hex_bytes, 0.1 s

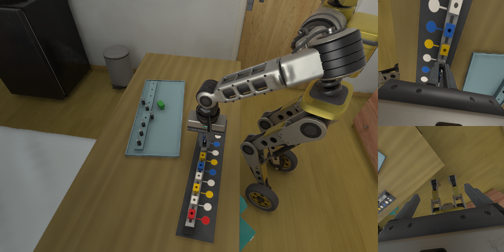R 286 341 1027, 0 100 0, 59 0 81, 110. L 59 592 475, 0 100 0, -98 0 21, 12. Base. Camera 641, 1 73 68, 100 -1 0

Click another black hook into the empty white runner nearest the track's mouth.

80080080080080080000080080081E800800800FFF800800800
